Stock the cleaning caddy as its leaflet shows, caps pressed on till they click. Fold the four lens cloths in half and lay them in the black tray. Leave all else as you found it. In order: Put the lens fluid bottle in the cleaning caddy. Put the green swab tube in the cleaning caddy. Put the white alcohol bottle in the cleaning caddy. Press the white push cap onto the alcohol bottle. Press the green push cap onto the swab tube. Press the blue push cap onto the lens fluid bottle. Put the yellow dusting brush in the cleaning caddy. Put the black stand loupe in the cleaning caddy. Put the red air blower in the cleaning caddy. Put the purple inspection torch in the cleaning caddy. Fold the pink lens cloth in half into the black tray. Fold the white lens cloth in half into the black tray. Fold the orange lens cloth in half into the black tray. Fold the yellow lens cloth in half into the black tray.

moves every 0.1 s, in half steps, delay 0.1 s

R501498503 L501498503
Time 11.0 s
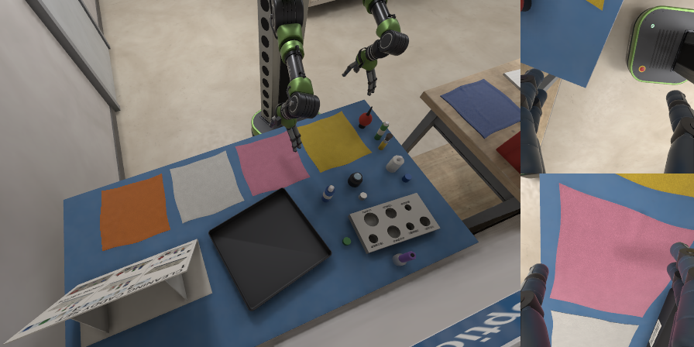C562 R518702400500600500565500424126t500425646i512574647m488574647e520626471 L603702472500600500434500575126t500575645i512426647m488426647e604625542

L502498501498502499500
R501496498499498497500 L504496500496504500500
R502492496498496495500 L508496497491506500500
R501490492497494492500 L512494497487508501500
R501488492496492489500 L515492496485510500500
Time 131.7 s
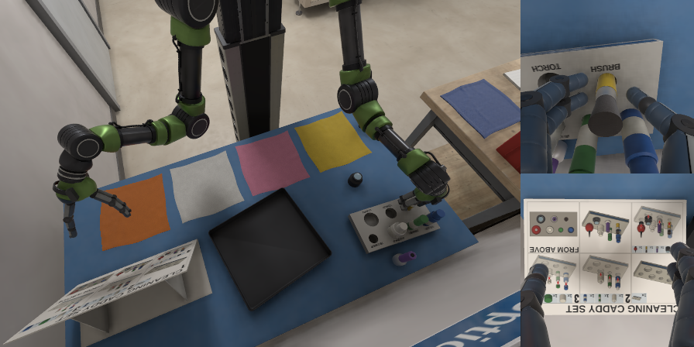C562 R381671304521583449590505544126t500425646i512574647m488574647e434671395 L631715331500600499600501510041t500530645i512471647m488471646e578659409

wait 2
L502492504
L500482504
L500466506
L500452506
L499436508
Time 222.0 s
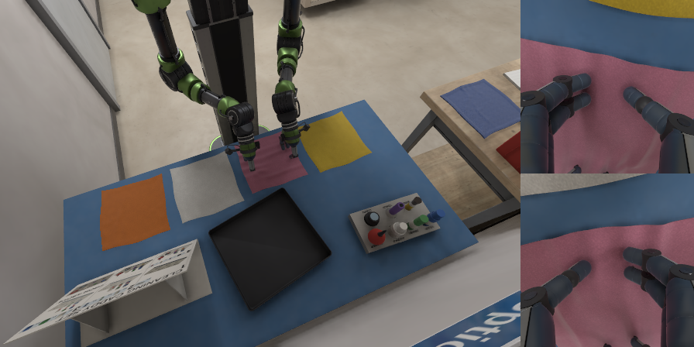C562 R483725382500600502473498596034t500474646i512525646m488525646e413671454 L524725397500600501540501409034t500526646i512475646m488475647e526671498

R500510502 L500508502
R498510502 L500508502
R498512504
Rt500499500 L500510502
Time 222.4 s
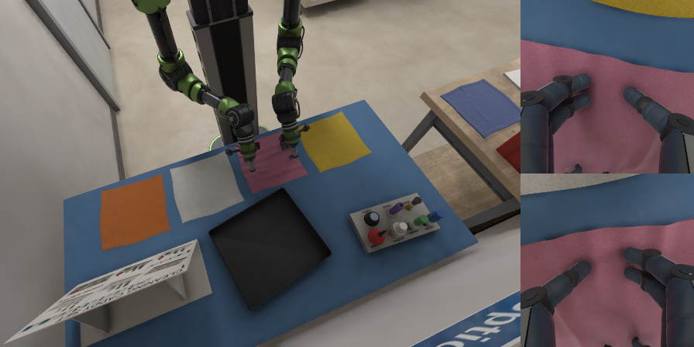C562 R483726382500600501473499596033t500475645i512525646m488525646e413671454 L524726397500600500540500409034t500526646i512475646m488475646e526671498

R498510504502500502500
hold
Ri500501501m500500501
hold
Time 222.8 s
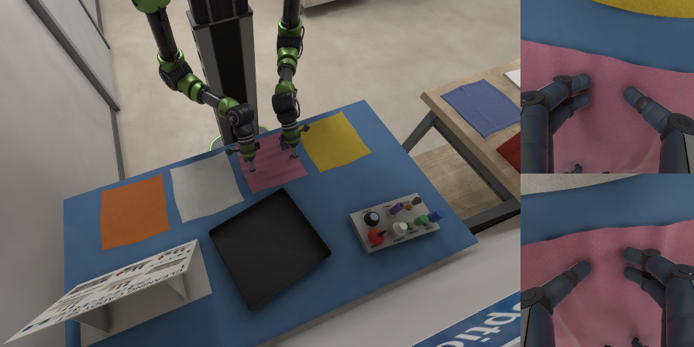C562 R483726382500600500473500596034t500474645i512524646m488525646e413671454 L524726397500600500540500409034t500526646i512475646m488475646e526671498

Rt500503500i500498500m500498500 Lt500496500i500504501m500504501
Rt500507499i500495499m500495499 Lt500488500i500511500m500512500
Rt500509498i500494499m500494499 Li500512500
L500510500t500497499i500502499m500502499
Rt500509498i500496499m500496499 Lt500496498i500507498m500507498
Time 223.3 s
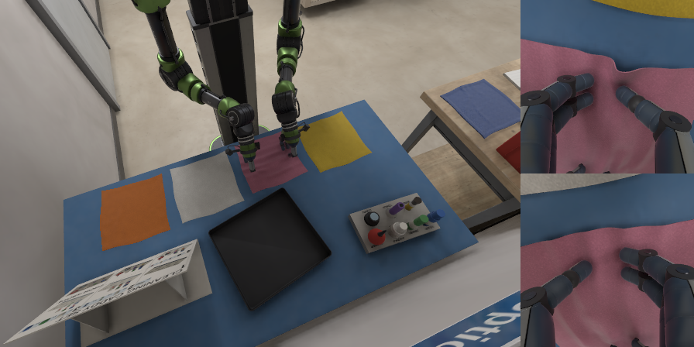C562 R483726382500600500473500596026t500478644i512520645m488521646e413671454 L524726397499600501540501409021t500517646i512478647m488478647e526671498

Ri500496499m500496499 Lt500493497i500510497m500510497
R500508500t500505499 Lt500491497i500512498m500512498
Ri500496500m500496500 Lt500494498
Rt500504500
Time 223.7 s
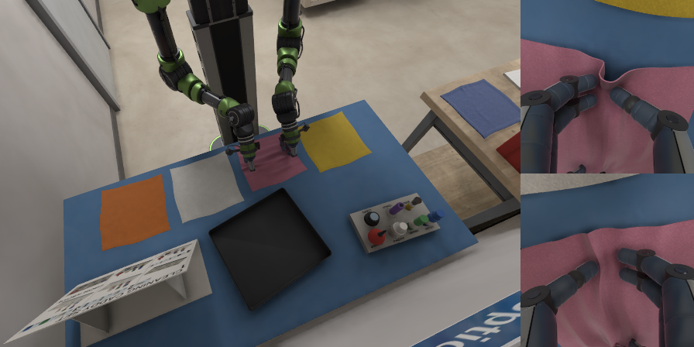C562 R483726383500600501473499596019t500483643i512519645m488519645e413671454 L524726397499600501540501409008t500510642i512482646m488485645e526671498

Rm500496500
Rt500502500i500496500m500495500 Lt500499500
Rt500502499i500495499m500495499
Rm500495499
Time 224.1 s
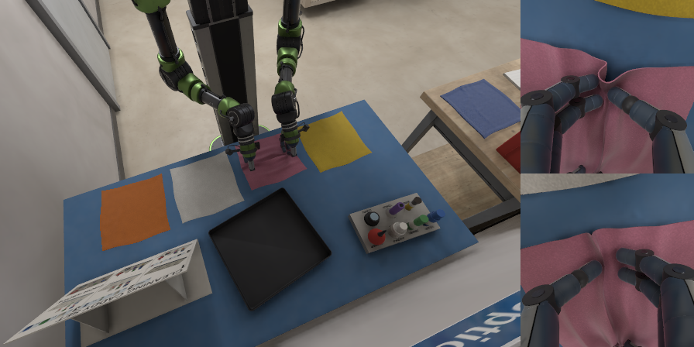C562 R483726383499600502473498596014t500486643i512517645m488518645e413671454 L524726397500600501541501409006t500509642i512482646m488488645e526671498

Rt500502500m500495499 Lt500499500
Li500508499
Lm500502500
Ri500495499 Li500508498
Rt500501500m500495500 Lt500498499i500509498m500503499
R500506496
Rm500494500 L502506496
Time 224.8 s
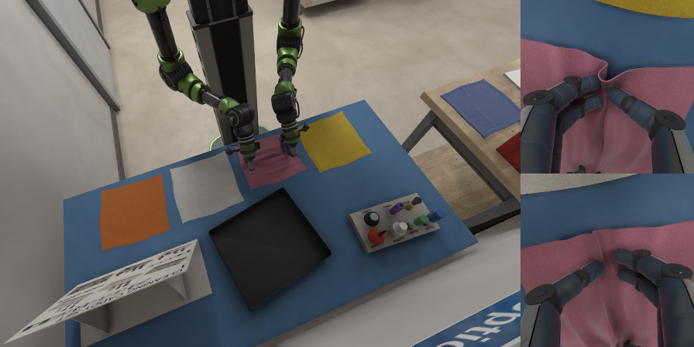C562 R483726383500600502473498596011t500488643i512514645m488518645e413671454 L524726397500600501540501409003t500508642i512486645m488488645e526671498

Rt500501500i500498500m500493499 Lt500499500
Ri500498500
Rt500501500 L502504498
R500506496t500501500m500492499
Rt500501500i500499500
Lt500499500i500504499m500503500
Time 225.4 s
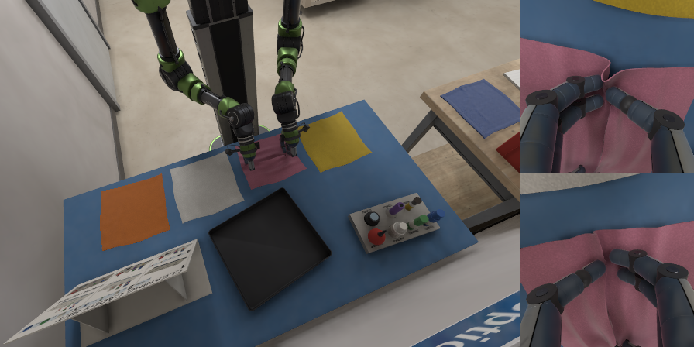C562 R483726383500600502473498596007t500490643i512511644m488518646e413671454 L524726397500600501540501409001t500507642i512488645m488489645e526671498

Ri500499500
R500506498t500501500
Ri500499500m500491498 Lt500499500i500502500m500504499
L500504498
Rt500501500i500499500 Lt500499500
Lt500499500i500502499
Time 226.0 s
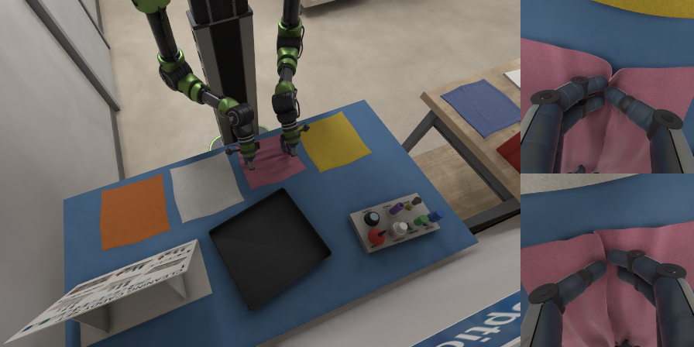C562 R483726383500600502473498596004t500492643i512509644m488517646e413671454 L524726397500600500540501408000t500505642i512492645m488490645e526671498

hold
Ri500499500m500491498
R500504496
L500502500
Rt500501500
R500502498i500499500m500494499 L500500500
R500500500 Lt500499500
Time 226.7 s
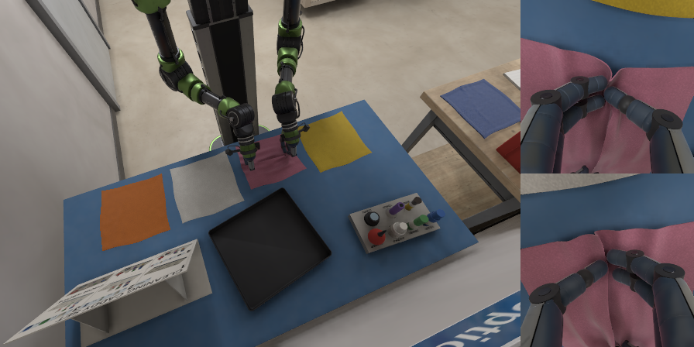C562 R483726383500600502473498596001t500492643i512508644m488512645e413671454 L524726397500600501540501408000t500505642i512492645m488491645e526671498

R500498500t500501500m500496500 L500498500
Rt500502500i500498500m500496500
R500496500 L500498500m500503500
Ri500498500 L500496500i500503500
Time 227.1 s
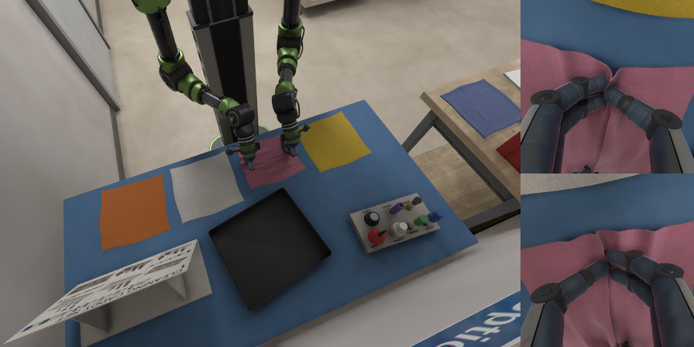C562 R483726382499600502473498596000t500493643i512507644m488509645e413671454 L524726397500600501540501409000t500505642i512492645m488492645e526671498

R500494502t500502499i500497500m500497499 L500494502
R498492502t500503499m500497499 L500492502t500498500i500503499m500503499
R498490502 L500490502i500503499
R498486502i500498499m500497499 L500486502t500497499
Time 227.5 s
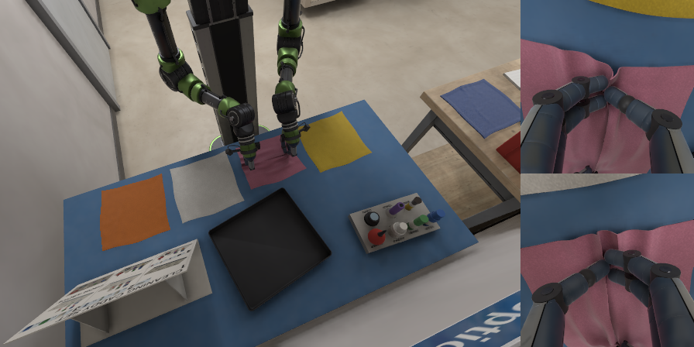C562 R483725382499600501473499596000t500494642i512506645m488507645e413671454 L524725397500600501540501409000t500505643i512492645m488494645e526671498

R500484502 L498484502
R500482502t500502499 L498482502i500504499m500502500
R500482502 L498484502
L500488502t500497499
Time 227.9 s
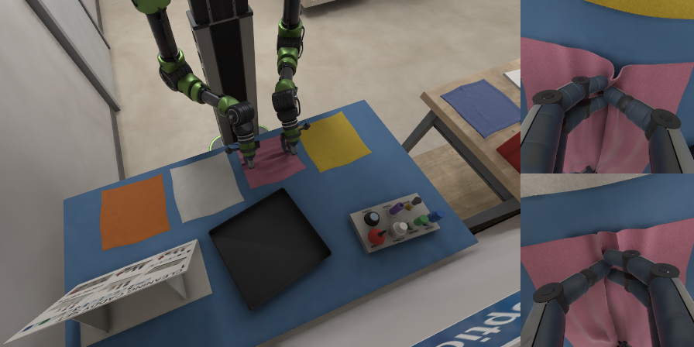C562 R483723382499600501473498596000t500495642i512505644m488506645e413671454 L524722397500600501540501409000t500505643i512493645m488494645e526671498

Lm500502499
hold
Lt500496499
hold
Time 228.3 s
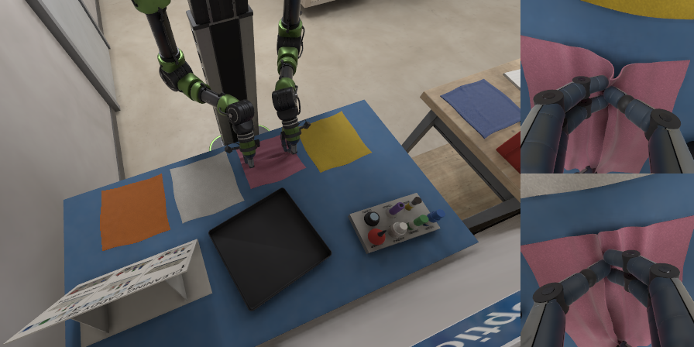C562 R483722382499600501473498596000t500495642i512505644m488506645e413671454 L524721397500600501540501409000t500505643i512492646m488495645e526671498

Li500504498
Li500505498m500502499
Rt500500501i500501500m500499500 Lt500499499i500503499m500501500
Rt500491502i500509501m500508501 Lt500508501i500494500m500492501
Rt500482503i500517502m500517502 Lt500519502i500485501m500482502
Rt500480502i500519502m500519502 L498500502t500521502i500482501m500480502
R500500502498498500500 L498500504
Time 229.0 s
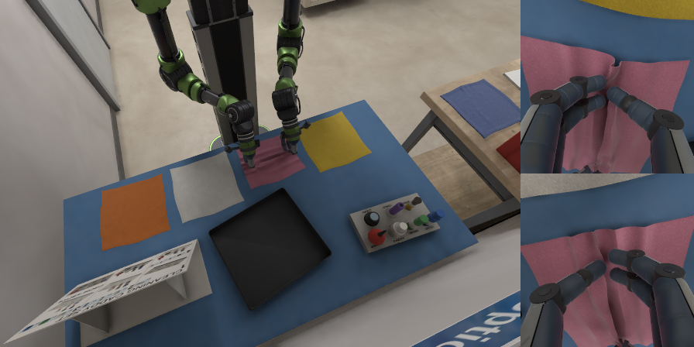C562 R483722382499600501473498596016t500483645i512516646m488516646e413671454 L524721397500600501540501409015t500516645i512484646m488484646e526671498

Lm500493500
L498500506
R500500504 L498500504498498498500
R500500504498498498500 L498502504
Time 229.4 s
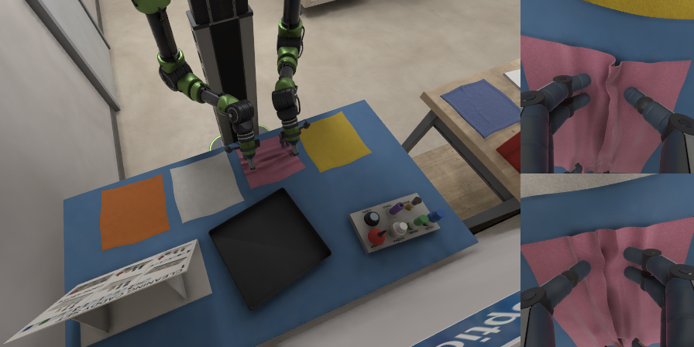C562 R483722382499600501472499596035t500473645i512526647m488526647e412671454 L524722397500600501540501409035t500527645i512474647m488474647e526671499

L498502504
R500500502
L498500504
R500500502
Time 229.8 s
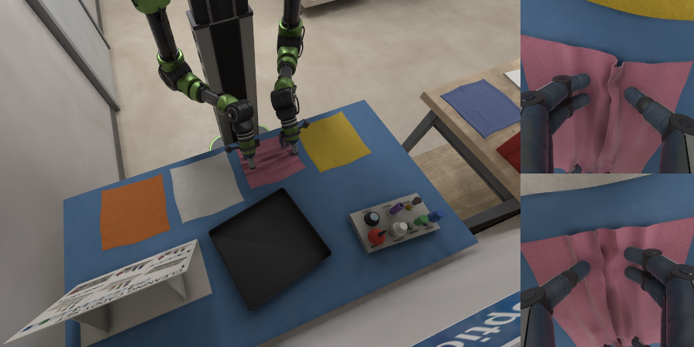C562 R483722382500600500471500596036t500473645i512526647m488526647e412671455 L524722398501600500541500409036t500527645i512474647m488474647e526671499

hold
hold
R500506502 L498504502500498502500
R500514504 L498512504
R500518504 L498516504
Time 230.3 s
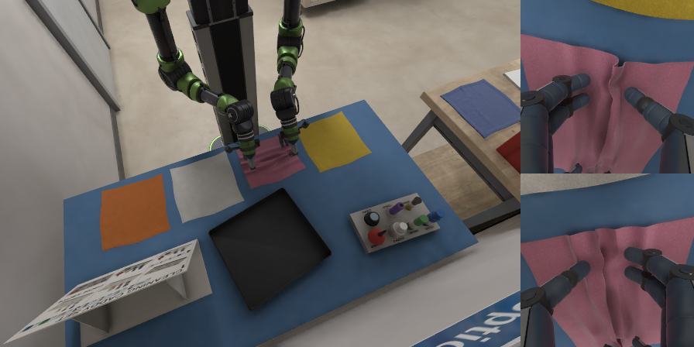C562 R483723383500600500471500596036t500473645i512526647m488526647e412671455 L523723398500600500542500409036t500527645i512474647m488474647e526671499

R498518504 L500516502
R500514502 L500512502
R500510502 L500510502
L500508502
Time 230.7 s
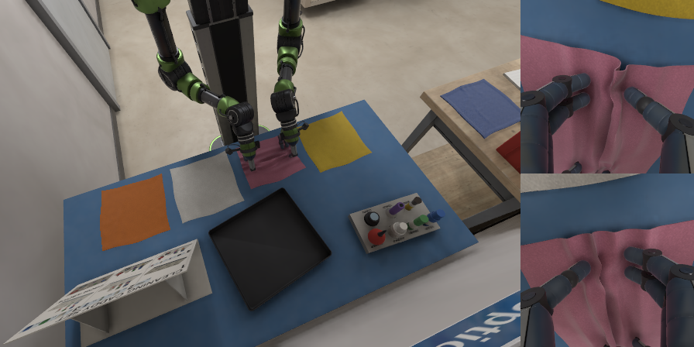C562 R483726383500600500472500596036t500473645i512526647m488526647e412671455 L523725398500600500542500409036t500527645i512474647m488474647e526671500

R498504502
hold
R500504500500500502500
Lt500498500i500502500m500502500
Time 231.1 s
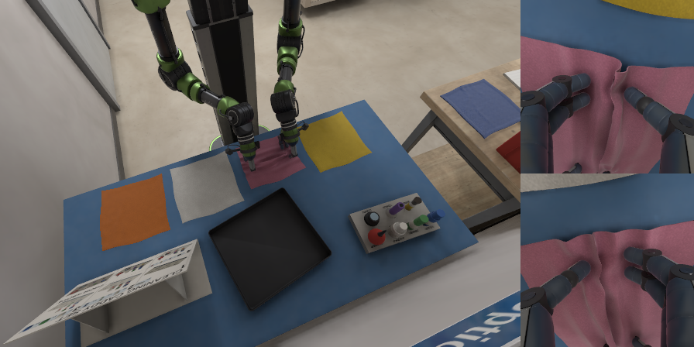C562 R483726383500600500472500596036t500473645i512526646m488526647e412671455 L523726398500600500542500409036t500527645i512474646m488474646e526671500

Rt500503499i500497499m500497499 Lt500497500
Rt500507499i500495499m500494499 Lt500494499i500505499m500505499
Rt500509498i500493499m500492499 L500502500t500492497i500507498m500507498
Lt500492498i500507499m500507499
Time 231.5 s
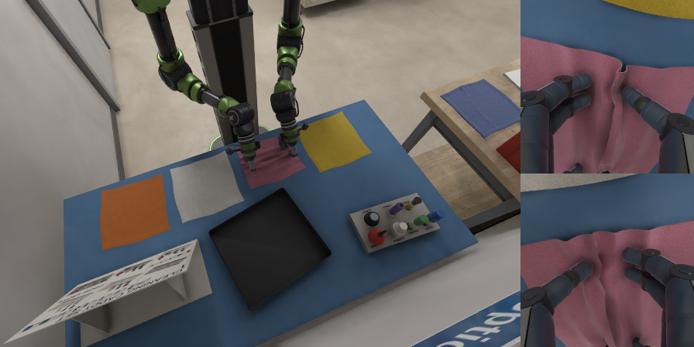C562 R483726383500600500471500596030t500477645i512523646m488526646e412671454 L523726398500600500542500409030t500523645i512476646m488476646e526671500

Rt500505498i500495499m500491498 Li500506499m500506499
Rt500504499i500496499m500491498 Lt500496500m500504500
Li500505499m500504499
Rt500502500i500497500 Lt500497500m500504500
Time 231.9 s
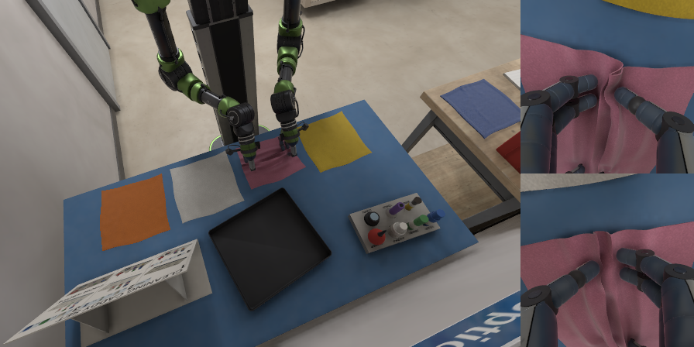C562 R483726383499600500471500596016t500484643i512517645m488518645e412671454 L523726398500600500542500409016t500516643i512483645m488483645e526671500

Rt500502500i500497500m500496500 L500498500i500504500m500504500
R500498500 L500498500t500497500i500503500m500504500
Rt500502500i500496499m500497500 Lt500497499i500503500
Rt500502500m500497500 L500498500t500497499i500503499m500503499
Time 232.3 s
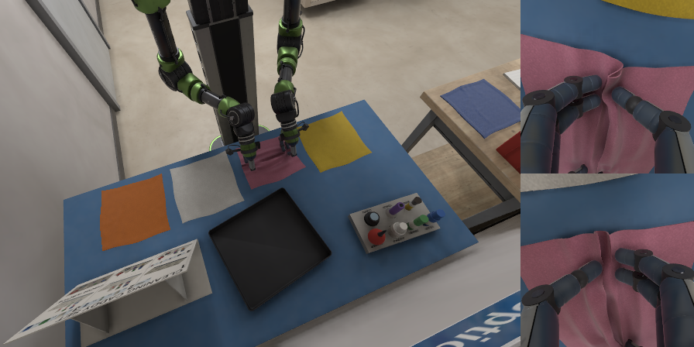C562 R483726383499600500471500596012t500486643i512515645m488514645e412671454 L523726398500600500542500409008t500513643i512487645m488487645e526671499

R498498500t500502500i500497500 Lt500497500i500503500m500503500
Rt500502500i500497500m500497500 L500496500t500498500
R500496500t500502500 Lt500498500i500502500m500502500
Rt500503500i500497500m500497500 Lt500497500i500503500m500503500
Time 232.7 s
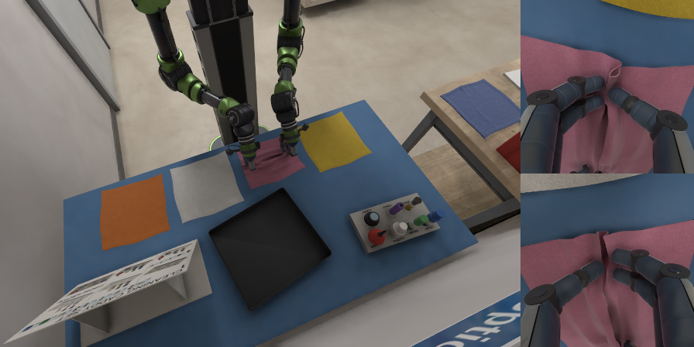C562 R483726382499600500471500596007t500488643i512512645m488512645e412671454 L524726397500600500542500409003t500510643i512489645m488490645e526671499

hold
Rt500502500i500497500m500497500 Li500503499m500503499
Rt500503499m500497499 Lt500497499i500503499m500503499
Ri500497499m500497499 Li500503499
Lm500503499
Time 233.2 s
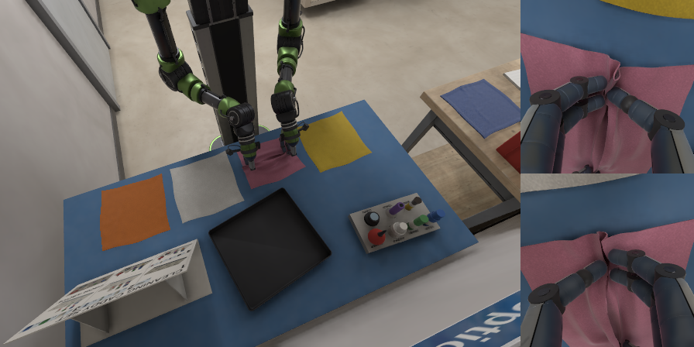C562 R483726382499600500471500596001t500491642i512509645m488509645e412671454 L524726397500600500542500409000t500508643i512491644m488491645e526671499

Rt500502500
Ri500498500 Lt500497499
hold
Ri500497500m500497500
Rt500503499 Li500503500
Ri500497499
R498498502500498498500i500497499m500497499
L500496502t500496499i500503499m500504499
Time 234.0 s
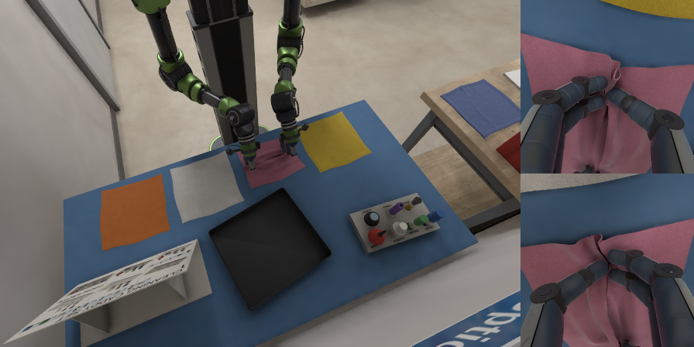C562 R483726382500600500471500596000t500492643i512509645m488508645e412671454 L524726397500600500542500409000t500508643i512492645m488491645e526671499

R498496502 L500494502
R498494502m500497499 L500492502
R498490502 L500492502i500504499
R498488502t500503499i500497499 L500490502
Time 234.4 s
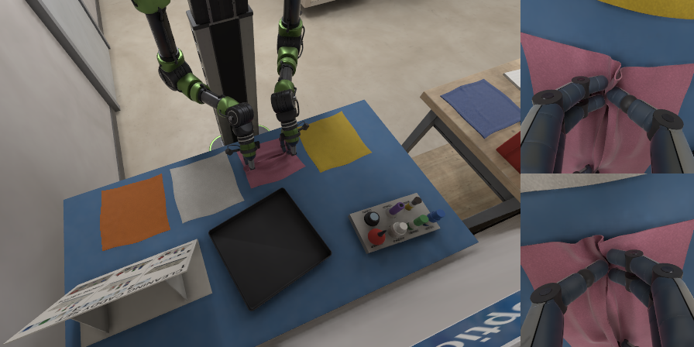C562 R483725382500600500471500596000t500493643i512507645m488507645e412671455 L524725397500600500542500409000t500508644i512492645m488491645e526671499

R500486502t500503499m500497499 L500486502m500505499
R500484502 L498484502t500495498
R500480502i500498499 L498480502
R500478500 L498478500
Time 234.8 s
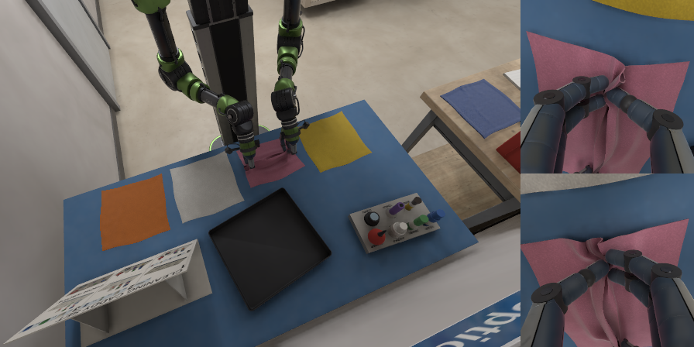C562 R483723382500600500471500596000t500493643i512507645m488507645e412671455 L524723398500600500542500409000t500508644i512493645m488492646e526671499

R500474500 L500474502
R500472502 L500472502
R498468502 L500468502
R498468502 L500468502
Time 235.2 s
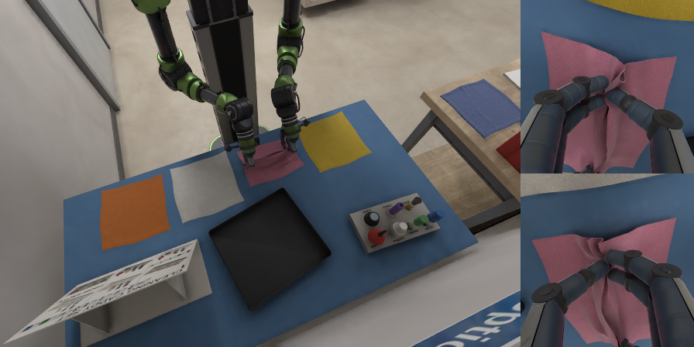C562 R483718382500600500471500596000t500493643i512507645m488507645e412671454 L523718397500600500542500409000t500508644i512493645m488492646e526671499

R500468502 L500468502
R500470502 L500470502
R500472502 L500474502
R500476502 L500476502
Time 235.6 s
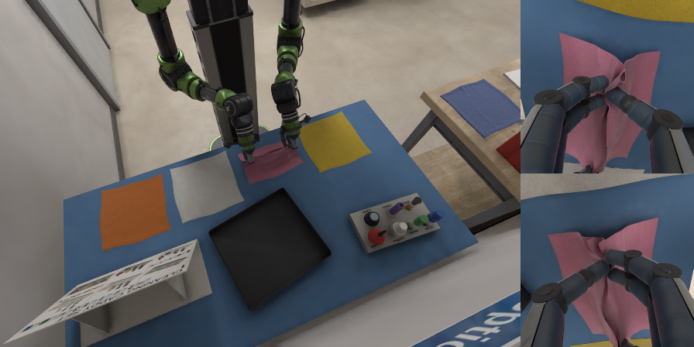C562 R483713382500600500471500596000t500493643i512507645m488507645e413671454 L524713397500600500542500409000t500508644i512493645m488492646e526671498

hold
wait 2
R498498502
hold
hold
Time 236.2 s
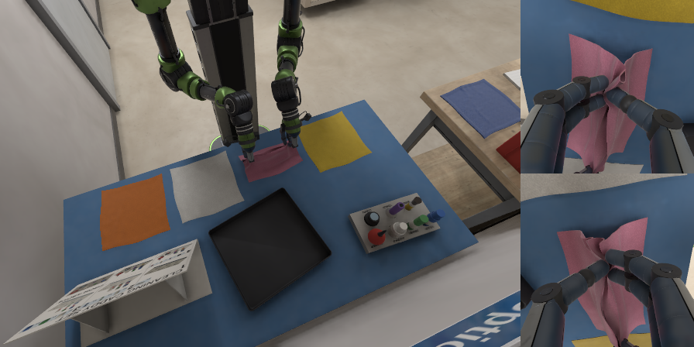C562 R483711382500600500471500596000t500493643i512507645m488507645e413671454 L524711397500600500542500409000t500508644i512493645m488492646e526671498

hold
R500492502 L500492502
R500484500 L500484502
R500472500 L500470500500500498500
R500462500 L500462500
R500456500 L498454500
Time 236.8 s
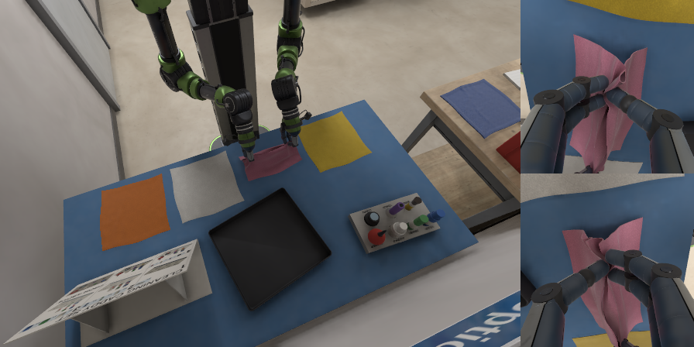C562 R483708382500600500471500596000t500493643i512507645m488507645e414671453 L524708397500600500542500409000t500508644i512493645m488492646e526671497

R500452498 L498452500
R500450498 L498450500
R502450498 L500450500
R502450500 L500450500500498500500
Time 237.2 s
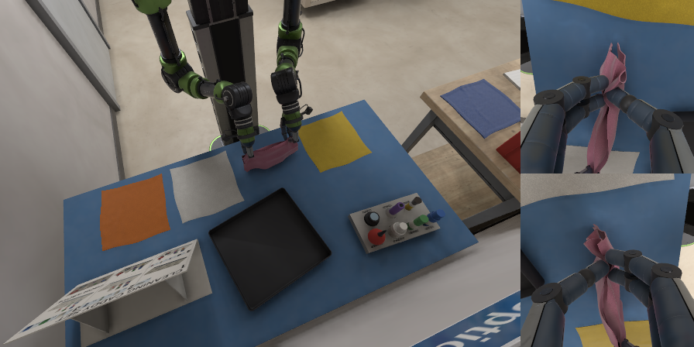C562 R483700382500600500471500596000t500493643i512507645m488507645e416671451 L523700397500600500542500409000t500508644i512493645m488492646e526671494

R500452500 L500452500
R500452500 L500452500
R500454498500498500500 L500454502
R500462500 L500462502
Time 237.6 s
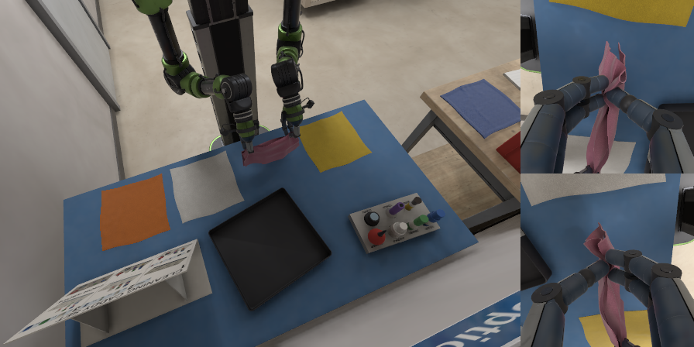C562 R484692381500600500471500596000t500493643i512507645m488507645e419672449 L524692397500600500543500410000t500508644i512493645m488492646e525672490

R500470500 L500472502
L500482502
hold
hold
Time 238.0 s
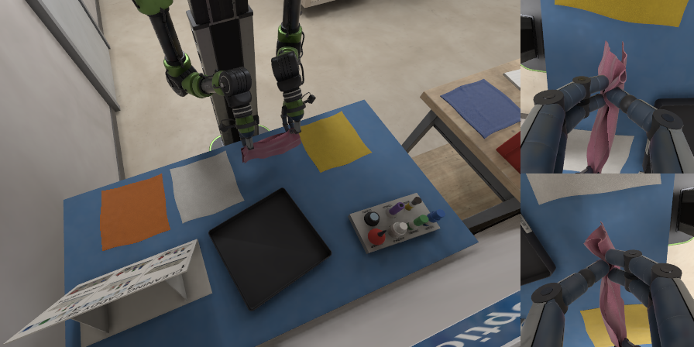C562 R484687381500600500470500595000t500493643i512507645m488507645e421672447 L524687397500600500543500410000t500508644i512493645m488492646e525672488

R500498502
hold
hold
hold
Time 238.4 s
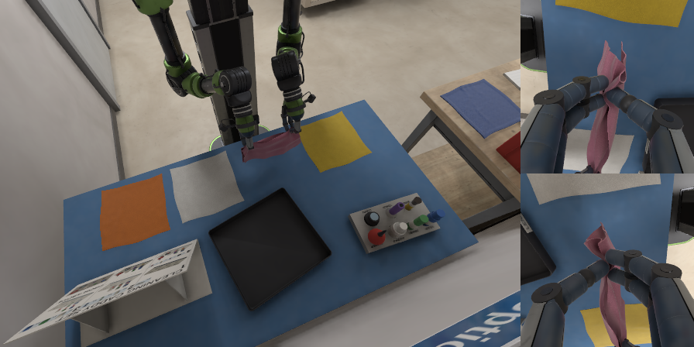C562 R484687381500600500470500595000t500493643i512507645m488507645e421672447 L524687397500600500543500410000t500508644i512493645m488492646e525672488

hold
hold
hold
hold
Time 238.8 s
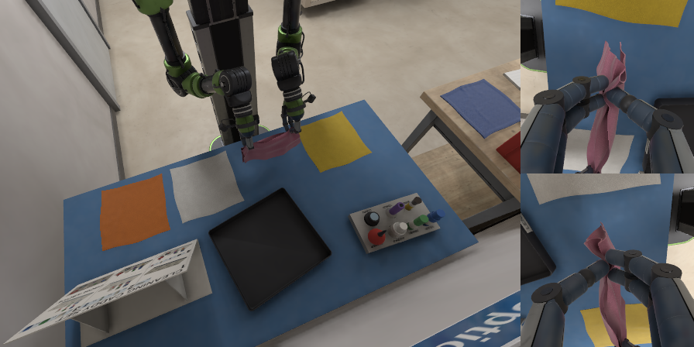C562 R484687381500600500470500595000t500493643i512507645m488507645e421672447 L524687397500600500543500410000t500508644i512493645m488492646e525672488

hold
hold
hold
hold
